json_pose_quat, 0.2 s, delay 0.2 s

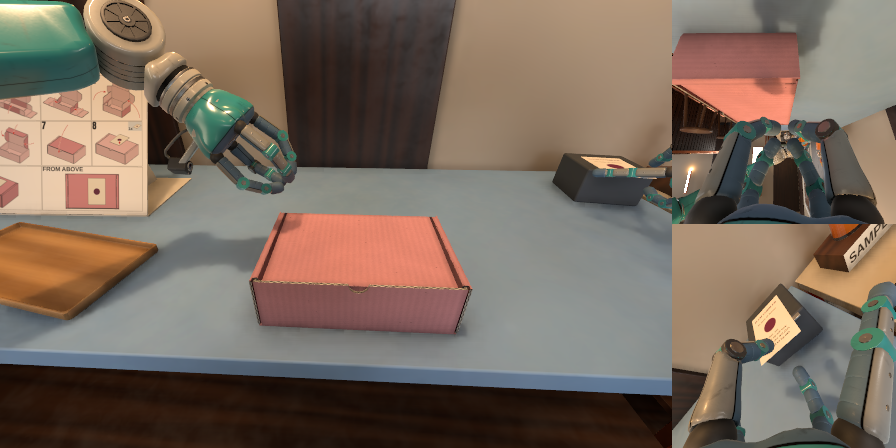R 663 -551 929, 89 -16 -42, -42 7 -91, 34, tips 0 -24 123, 96 0 108, 0 24 123, -94 0 110. L 527 83 978, 0 -71 -70, 73 48 -49, 17, tips 0 16 122, 14 0 122, 0 -14 122, -14 0 122. Base. Head 2 31. Camera 166 2 1127, 85 2 -52, 3 -100 0
{"right": {"position": [0.663, -0.551, 0.929], "rotation": [0.342, -0.543, 0.646, -0.413], "gripper": 0.034, "thumb": [0.000, -0.024, 0.123], "index": [0.096, 0.000, 0.108], "middle": [0.000, 0.024, 0.123], "ring": [-0.094, 0.000, 0.110]}, "left": {"position": [0.527, 0.083, 0.978], "rotation": [0.153, 0.365, 0.847, -0.356], "gripper": 0.017, "thumb": [0.000, 0.016, 0.122], "index": [0.014, 0.000, 0.122], "middle": [0.000, -0.014, 0.122], "ring": [-0.014, 0.000, 0.122]}, "base": [0.000, 0.000, 0.000], "head": [0.026, 0.549]}

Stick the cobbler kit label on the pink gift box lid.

{"right": {"position": [0.670, -0.550, 0.927], "rotation": [0.342, -0.542, 0.647, -0.414], "gripper": 0.032, "thumb": [0.000, -0.021, 0.123], "index": [0.096, 0.000, 0.109], "middle": [0.000, 0.021, 0.123], "ring": [-0.097, 0.000, 0.107]}, "left": {"gripper": 0.020, "thumb": [0.000, 0.017, 0.123], "index": [0.016, 0.000, 0.123], "middle": [0.000, -0.017, 0.123], "ring": [-0.016, 0.000, 0.123]}, "head": [0.029, 0.547]}
